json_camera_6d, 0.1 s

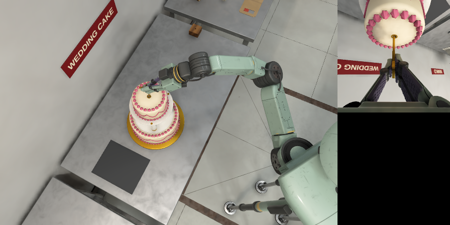R -84 -97 1003, -77 26 58, 5 93 -36, 5. Base. Camera 2097, -4 -36 -93
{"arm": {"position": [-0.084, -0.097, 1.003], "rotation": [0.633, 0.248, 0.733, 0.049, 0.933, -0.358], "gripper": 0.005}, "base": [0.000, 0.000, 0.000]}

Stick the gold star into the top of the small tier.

{"arm": {"position": [-0.084, -0.095, 1.008], "rotation": [0.634, 0.242, 0.735, 0.058, 0.932, -0.357], "gripper": 0.001}, "base": [0.000, 0.000, 0.000]}
